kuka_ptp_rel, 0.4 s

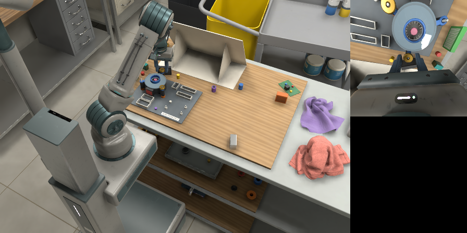R joints 23 39 40 110 -36 44 -159, 537 64 94, 0 -1 -100, -30 96 -1, 36. Torso joints 524. Base. Camera -474 -606 1180, 55 33 -77, 48 -88 -3

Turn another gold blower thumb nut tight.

PTP_REL {A1 0.38, A2 0.25, A3 0.35, A4 -0.18, A5 0.30, A6 0.17, A7 -0.69}
GRIP(10.2)
